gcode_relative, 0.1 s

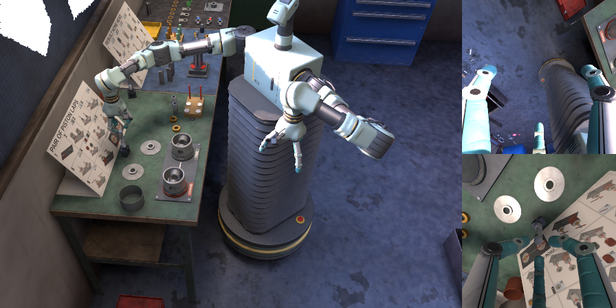R 643 -278 171, 0 0 -100, 91 -42 0, 36, tips 0 -26 147, 23 13 146, -22 13 147. L 305 368 385, 0 0 -100, 72 -70 0, 142, tips 0 82 147, 71 -41 147, -71 -41 147. Base. Camera 1019 1019 1390, -41 -54 -73, -81 58 2

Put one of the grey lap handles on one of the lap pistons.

T1 G91 G1 X0.0 Y-0.4 Z-3.1 A0.0 B0.0 C0.0 S35.9
